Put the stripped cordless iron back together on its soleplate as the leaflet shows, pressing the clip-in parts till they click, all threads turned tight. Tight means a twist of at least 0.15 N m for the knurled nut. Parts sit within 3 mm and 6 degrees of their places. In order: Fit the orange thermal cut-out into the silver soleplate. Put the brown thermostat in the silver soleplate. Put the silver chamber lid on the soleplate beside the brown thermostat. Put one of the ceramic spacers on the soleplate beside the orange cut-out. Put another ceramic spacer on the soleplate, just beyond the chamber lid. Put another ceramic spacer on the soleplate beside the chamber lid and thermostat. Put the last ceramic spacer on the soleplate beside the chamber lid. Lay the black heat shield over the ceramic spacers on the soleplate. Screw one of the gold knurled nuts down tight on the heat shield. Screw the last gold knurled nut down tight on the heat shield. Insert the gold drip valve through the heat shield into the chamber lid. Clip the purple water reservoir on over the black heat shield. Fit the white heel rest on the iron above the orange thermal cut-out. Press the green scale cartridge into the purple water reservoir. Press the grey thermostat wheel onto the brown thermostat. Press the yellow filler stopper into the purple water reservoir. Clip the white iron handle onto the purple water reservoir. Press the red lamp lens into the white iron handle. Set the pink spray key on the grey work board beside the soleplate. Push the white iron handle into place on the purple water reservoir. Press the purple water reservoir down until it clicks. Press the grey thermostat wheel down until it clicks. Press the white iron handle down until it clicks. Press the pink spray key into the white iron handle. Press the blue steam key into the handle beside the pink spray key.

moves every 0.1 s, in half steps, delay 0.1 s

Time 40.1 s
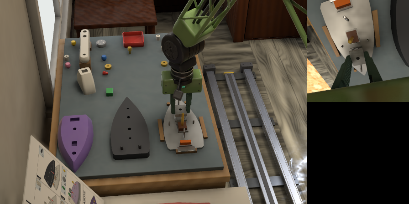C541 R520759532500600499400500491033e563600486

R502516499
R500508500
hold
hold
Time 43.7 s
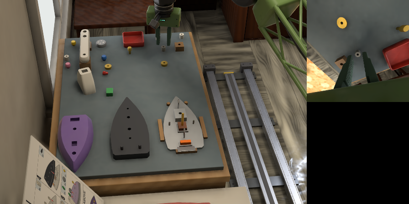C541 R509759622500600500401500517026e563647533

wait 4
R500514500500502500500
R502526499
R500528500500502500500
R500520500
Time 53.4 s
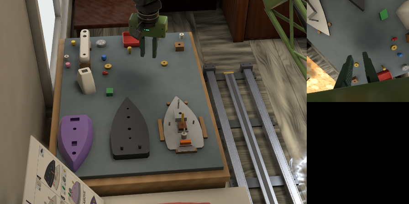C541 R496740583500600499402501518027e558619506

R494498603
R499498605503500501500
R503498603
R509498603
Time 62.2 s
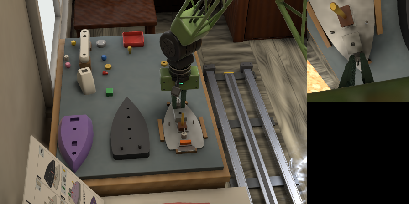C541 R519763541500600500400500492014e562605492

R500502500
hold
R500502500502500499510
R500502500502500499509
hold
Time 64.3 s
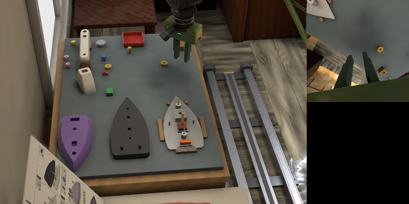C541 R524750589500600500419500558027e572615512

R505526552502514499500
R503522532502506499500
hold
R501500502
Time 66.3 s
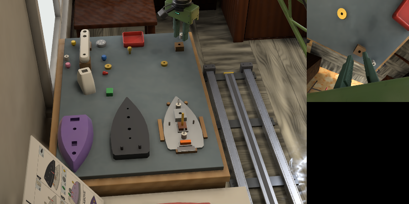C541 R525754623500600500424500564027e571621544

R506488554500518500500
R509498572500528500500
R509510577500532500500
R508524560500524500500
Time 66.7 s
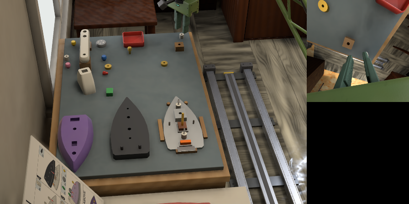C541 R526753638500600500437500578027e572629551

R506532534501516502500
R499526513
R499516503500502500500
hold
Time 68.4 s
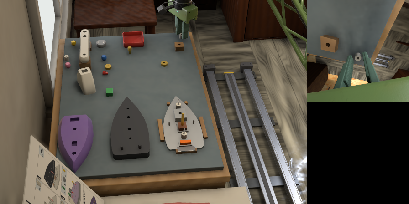C541 R527765642500600500443500582027e571637557

hold
R500500500502500499481
hold
hold
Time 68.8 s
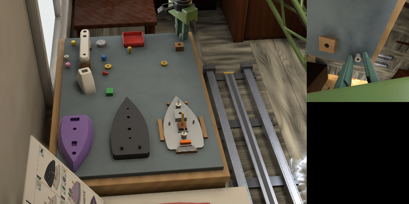C541 R527765642500600500443500582018e571637557

hold
hold
hold
hold
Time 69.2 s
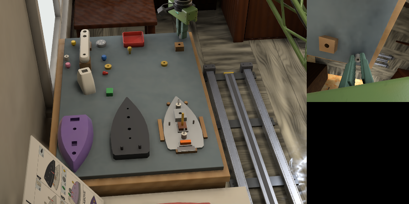C541 R527765642500600500443500582014e571637557

hold
R499474492
R498448479
R493440449500502500500
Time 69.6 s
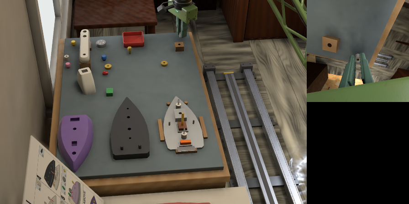C541 R526759640500600501443500582014e572633554

R489452422498504501500
R488464405500506500500
R490474400500506500500
R489484396497506499500
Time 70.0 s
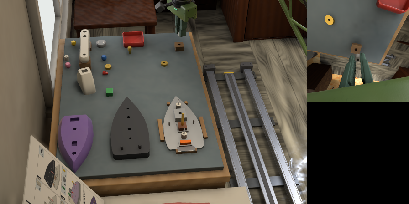C541 R524751620500600501446499584014e571618541

R489488396497508499500
R487492397500508500500
R489494396500508500500
R489496396498508501500
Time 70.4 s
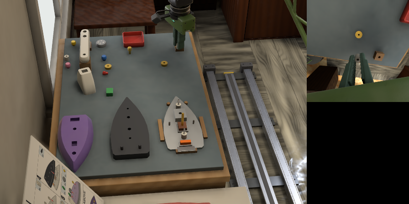C541 R521749597500600501452499588014e569607527

R486498395497506499500
R486498395497506499500
R487500397500508500500
R489500396500508500500
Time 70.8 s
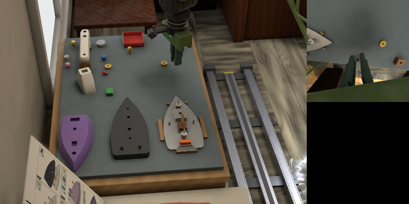C541 R518749574500600501457499590014e567599514

R489502396498506501500
R489504396498506501500
R489504396497508499500
R487506397499508498500
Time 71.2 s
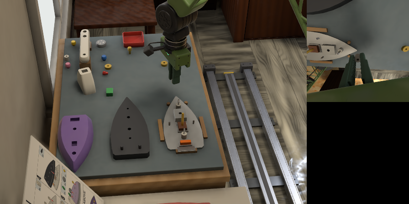C541 R515750550500600500462500592014e564593502

R487510397500506500500
R488516399498504501500
R491520406498504501500
R493524431
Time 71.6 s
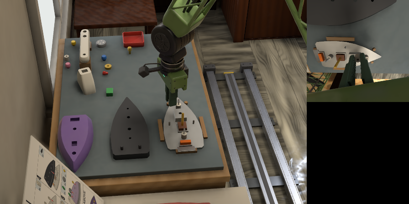C541 R512753528500600501465499594014e559590491

R495526458
R497522484
R499514494
R500506500
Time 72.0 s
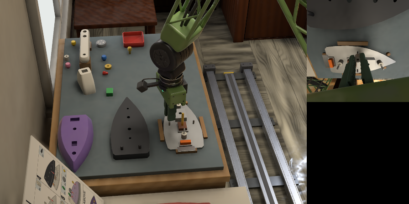C541 R512758523500600500466500594014e555592490

hold
hold
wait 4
R500508500501502497500
R498516501
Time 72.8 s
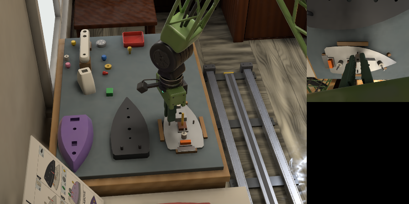C541 R512758523500600500466500594014e555593490

R497518499
R500516500
R500516500
R500514500
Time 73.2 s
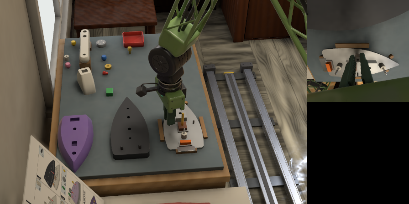C541 R511762523501600501466500594014e552595492

R500508500
hold
hold
R500502500500500500510
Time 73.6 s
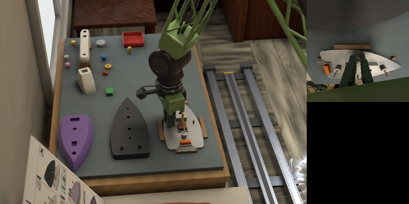C541 R511763523501600500466500594014e551596492

R500502500500500500509
hold
hold
R501484502
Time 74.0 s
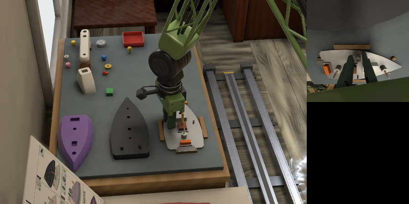C541 R511764523501600500466500594023e551596493

R499458503
R488438512
R468430531500504500500
R448442550500508500500
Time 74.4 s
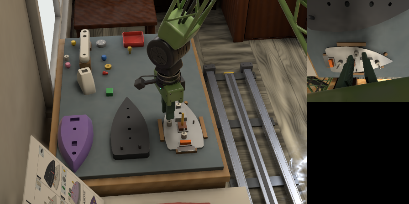C541 R508751526501600501468500595023e557590489

R436464564500510500500
R428486572500512500503
R425496573500514500500
R425500573500514500500
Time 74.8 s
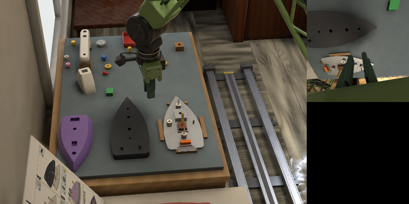C541 R493746541501600500476500597026e553596495

R425502575501514502500
R427502574501514502500
R426502572501514502500
R425502573501514502500
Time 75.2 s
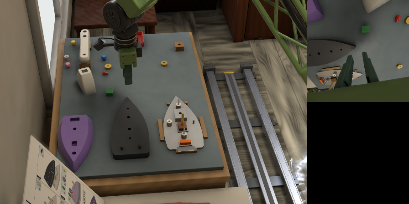C541 R476746558501600500487500599026e544607504

R427502574500514500500
R426502572502514499500
R425502573503512501500
R425500573501512502500
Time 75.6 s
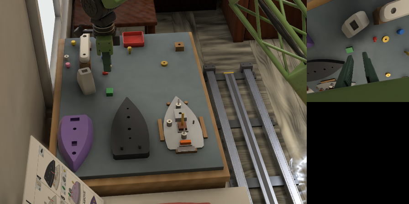C541 R460746574501600500497500600026e535621513

R425502575501514502500
R425504575501514502500
R427502574501514502500
R430502571501514502500
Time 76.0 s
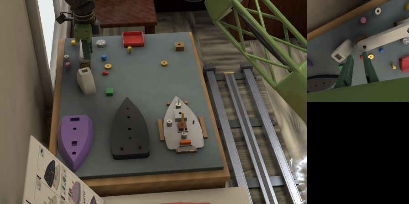C541 R444746591501600500508500600026e525640523

R434504565501512502500
R439510561503510501500
R446524553502508499500
R454536546500506500500
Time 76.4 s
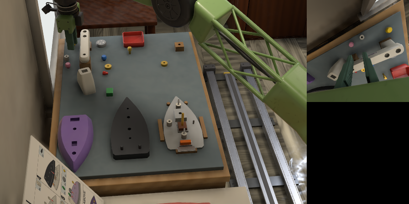C541 R430749604501600500516500599026e517665531

R464542537501504502500
R479544522
R491538508
R496526502
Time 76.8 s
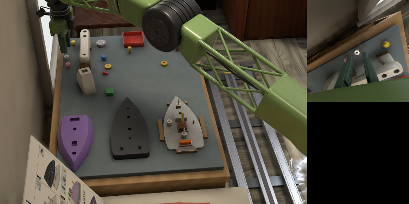C541 R425758610501600500518500598026e512682535

R498514501
hold
hold
hold
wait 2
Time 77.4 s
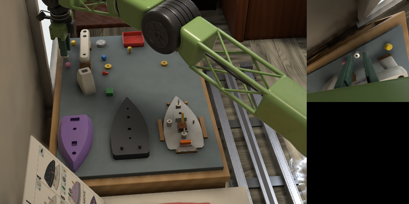C541 R425759610500600500518500598026e512682535

hold
R500514496
R501526493
R501528493
R501522497
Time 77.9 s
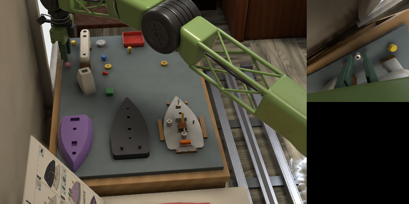C541 R425764609500600500518500598026e512682535

R500512500
hold
hold
R500500500498500501482
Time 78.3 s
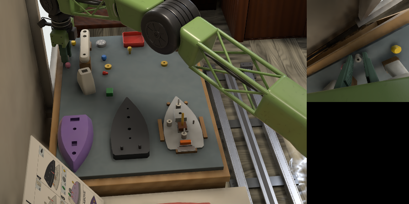C541 R425765609500600500518500598026e512682535

hold
hold
hold
hold
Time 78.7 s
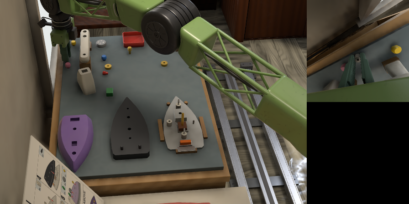C541 R425765609500600499518501598015e512683535

hold
hold
hold
R502472499
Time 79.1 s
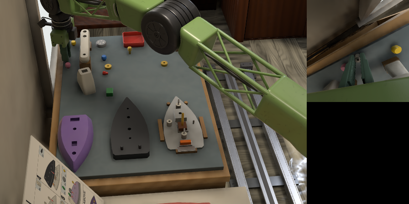C541 R425765609500600499518501598014e512683535

R507442495
R522422484
R534424473
R550438459
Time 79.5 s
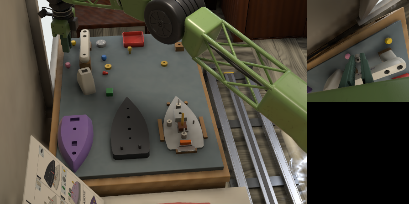C541 R429751605500600500518500598014e516667532

R561464450
R570482444
R576490439
R581494435
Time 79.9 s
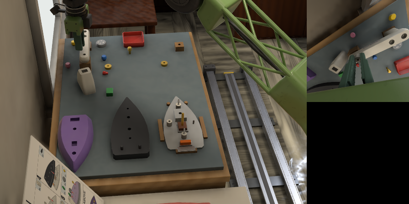C541 R444745593500600500518500598014e527640523

R583498434
R582500433
R580500433
R581498435
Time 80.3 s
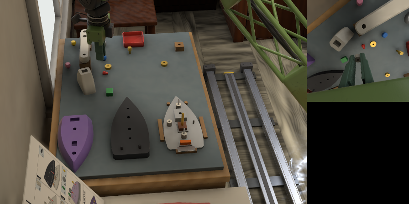C541 R463745578500600500518500598014e537620515

R581498435
R583498434
R580500433
R581500435
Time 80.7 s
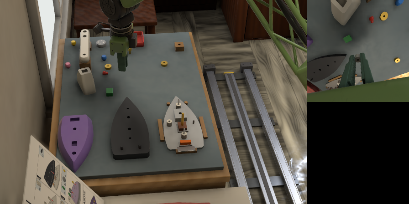C541 R481745563500600500518500598014e548606506

R581500435
R583498434
R580498433
R581498435
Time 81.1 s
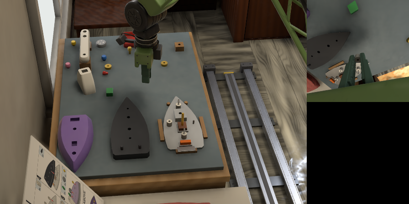C541 R499745549499600500518500598014e557595498

R581500435
R583502434
R581504435
R577516437
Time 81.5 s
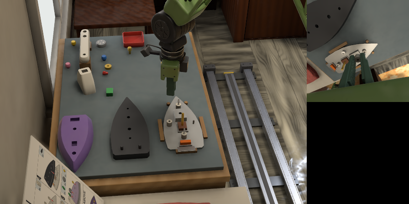C541 R517746534500600500518500598014e567586491

R571536442
R554546458
R528546479
R510536493
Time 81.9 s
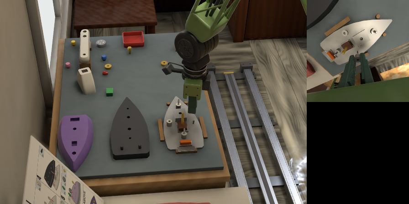C541 R529754524500600500518500598014e566587492

R502524499
R500510500
hold
hold
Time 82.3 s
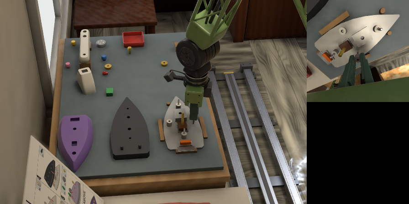C541 R529758524500600499518501598014e564589494

hold
R500500500
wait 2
R500508500502500499500
R500514500
R500518500
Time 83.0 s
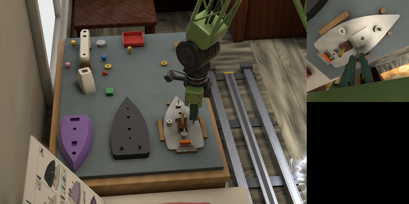C541 R529759524500600500518500598014e563590494

R502518499
R500516500
R500514500
R500510500
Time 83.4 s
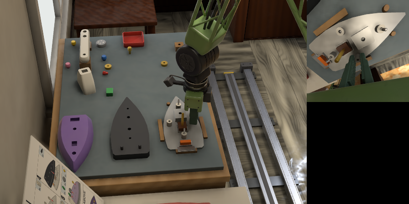C541 R529763524500600500518500598014e561592496

R500504500
hold
hold
R500500500500500500510
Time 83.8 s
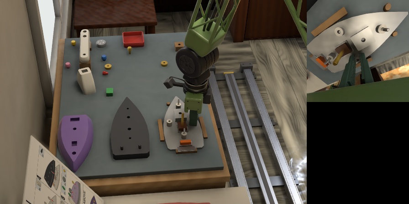C541 R529763524500600500518500598014e561592497

R500500500501500502509
hold
R500500500500500500500
R500484500
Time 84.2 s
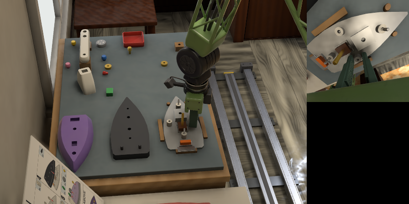C541 R529763524500600500518500598023e561592497

R500458500500502500500
R499434498500512500500
R494426501500524500500
R487428501500532500540
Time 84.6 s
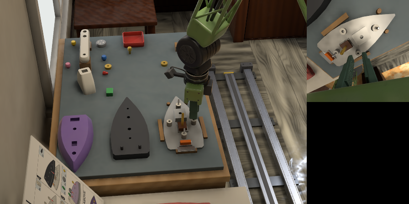C541 R529751524500600501527500596023e569584489

R483436501500536500540
R473452503500538500540
R460468504500536500540
R448484505500536500540
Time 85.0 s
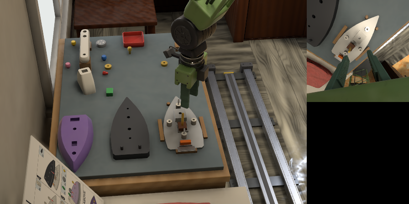C541 R523739525500600501553499585065e573580483

R441494505500536500539
R440500506500536500500
R439500504500536500500
R441500505501536502500
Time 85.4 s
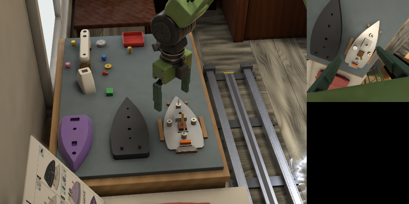C541 R510739526501600501575499566104e566584483

R440502506501536502500
R440500506500536500500
R439500504500536500500
R441500503501536502500
